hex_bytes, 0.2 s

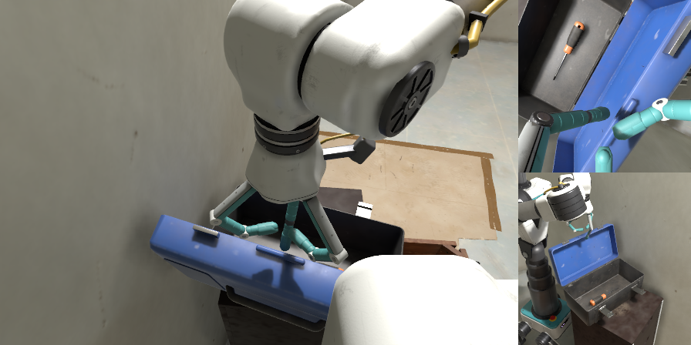R 22 398 247, 1 100 3, -36 3 -93, 9, tips 0 0 199, 14 8 145, -14 7 146. Camera 722, -2 71 70, 100 3 0

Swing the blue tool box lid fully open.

8596F56567DE7F17FDF3D800800800800800800800800800
